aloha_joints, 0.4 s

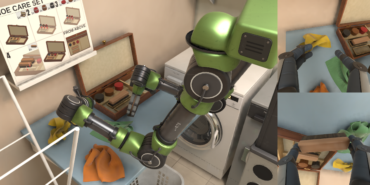R joints -37 17 98 -43 -105 -91, 539 21 976, 20 10 -97, -45 89 0, 126, tips 0 -74 146, 12 72 147, -12 71 147. L joints 23 16 100 64 -105 54, 640 278 1053, 69 -28 -67, -35 -94 3, 59, tips 0 39 146, 12 -38 146, -12 -37 146. Torso joints 689. Base. Camera -179 808 1815, 53 -61 -59, -75 -66 -1
[0.407, 0.288, 1.749, 1.116, -1.832, 0.936, 0.47, 0.000, 0.039, 0.146, 0.012, -0.038, 0.146, -0.012, -0.037, 0.146, -0.637, 0.301, 1.706, -0.756, -1.836, -1.586, 1.00, 0.000, -0.074, 0.146, 0.012, 0.072, 0.147, -0.012, 0.071, 0.147, 0.689, 0.000, 0.000, 0.000]

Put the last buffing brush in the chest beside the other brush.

[0.407, 0.287, 1.749, 1.117, -1.832, 0.936, 0.47, 0.000, 0.039, 0.146, 0.012, -0.038, 0.146, -0.012, -0.037, 0.146, -0.556, 0.456, 1.466, -0.783, -1.917, -1.362, 0.90, 0.000, -0.056, 0.151, 0.012, 0.059, 0.151, -0.012, 0.057, 0.150, 0.689, 0.000, 0.000, 0.000]
